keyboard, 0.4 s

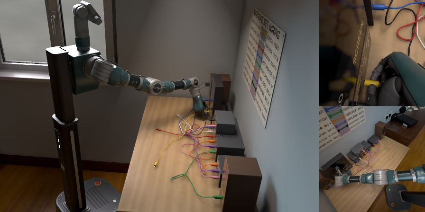R 338 955 1755, 61 75 26, -21 47 -86, 0, tips 15 36 107, 18 56 109, 6 45 63, -10 43 55, -22 42 51. Base. Camera 1767, 1 46 89, 100 -2 0

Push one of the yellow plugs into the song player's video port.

> d7 r1 B -1 0 0.1
